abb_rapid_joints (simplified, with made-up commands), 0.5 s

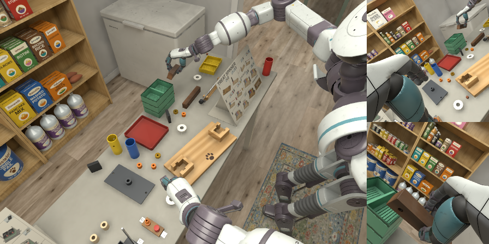R joints 114 64 -112 98 -144 34 -108, 839 -395 1006, 31 3 -95, 95 -3 31, 24, tips 22 31 153, 34 76 155, 10 76 154. L joints 51 108 -38 123 126 -32 -32, 534 428 1151, 15 -15 -98, -77 60 -22, 107, tips 22 6 154, 30 -121 155, 6 -121 155. Torso joints 504. Base. Camera 400 717 1907, 22 -61 -76, -96 -28 -6
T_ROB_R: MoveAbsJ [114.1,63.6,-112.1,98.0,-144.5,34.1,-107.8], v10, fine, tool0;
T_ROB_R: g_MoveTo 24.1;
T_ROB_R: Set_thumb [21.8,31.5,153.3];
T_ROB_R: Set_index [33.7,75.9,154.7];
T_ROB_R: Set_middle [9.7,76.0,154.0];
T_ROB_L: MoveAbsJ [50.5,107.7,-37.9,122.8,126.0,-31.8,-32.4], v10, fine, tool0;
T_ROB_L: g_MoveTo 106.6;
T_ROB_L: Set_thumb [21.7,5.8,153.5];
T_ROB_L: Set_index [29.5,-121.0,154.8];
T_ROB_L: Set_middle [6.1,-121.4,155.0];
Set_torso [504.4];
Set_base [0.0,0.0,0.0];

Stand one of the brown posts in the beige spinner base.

T_ROB_R: MoveAbsJ [110.4,63.3,-107.0,99.9,-143.4,14.3,-106.6], v300, fine, tool0;
T_ROB_R: g_MoveTo 9.6;
T_ROB_R: Set_thumb [24.4,57.6,146.1];
T_ROB_R: Set_index [32.2,63.6,150.1];
T_ROB_R: Set_middle [7.8,64.6,149.1];
T_ROB_L: MoveAbsJ [50.5,107.6,-37.8,122.8,125.9,-31.8,-32.4], v10, fine, tool0;
T_ROB_L: Set_thumb [21.8,6.1,153.5];
T_ROB_L: Set_index [29.5,-120.3,154.8];
T_ROB_L: Set_middle [6.1,-121.5,155.0];
